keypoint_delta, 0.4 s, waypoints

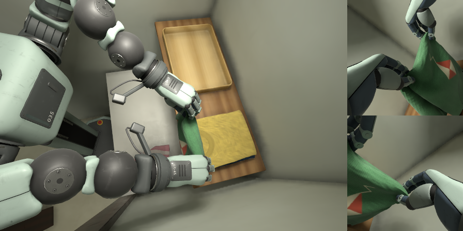R 99 398 14, 43 90 1, 90 -43 2, 4, tips 12 33 104, 17 50 105, 4 48 106, -11 42 102. L 73 399 141, 39 90 -20, -79 44 43, 2, tips 15 -37 104, 17 -52 106, 4 -50 105, -10 -45 102. Base. Camera 965, 9 94 32, 99 -10 0

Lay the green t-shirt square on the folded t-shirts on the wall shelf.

R496498499505498501496502501t503517492i500489496m500490495r500501500 L496498499504498499497502503t500479490i500514495m500506497r501502499
